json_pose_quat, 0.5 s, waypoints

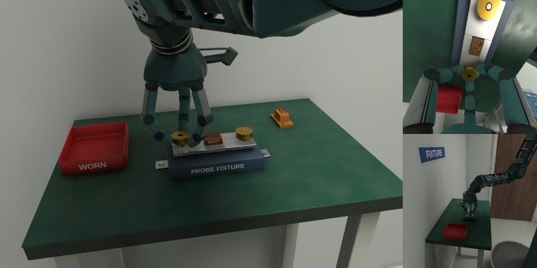R 332 349 59, -1 0 -100, -97 -24 1, 29, tips 0 -23 152, 21 12 153, -19 11 153. Base. Camera -102 129 326, 81 34 -48, 37 -93 -4
{"arm": {"position": [0.332, 0.349, 0.059], "rotation": [0.003, 0.787, -0.617, -0.002], "gripper": 0.029, "thumb": [0.000, -0.023, 0.152], "index": [0.021, 0.012, 0.153], "middle": [-0.019, 0.011, 0.153]}, "base": [0.000, 0.000, 0.000]}

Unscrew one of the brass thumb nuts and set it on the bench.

{"arm": {"position": [0.332, 0.351, 0.060], "rotation": [-0.001, 0.364, -0.931, 0.000], "gripper": 0.032, "index": [0.019, 0.011, 0.152], "middle": [-0.019, 0.012, 0.152]}}
